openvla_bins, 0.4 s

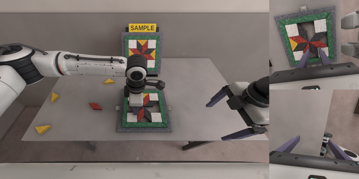R 340 125 420, 0 61 79, 0 79 -61, 128. L 5 93 506, 0 61 80, 0 80 -61, 40. Base. Head 0 53. Camera 496, 0 -61 -79

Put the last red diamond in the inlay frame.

128 128 128 128 128 128 255 120 120 119 128 128 128 110 128 128 128 128 128
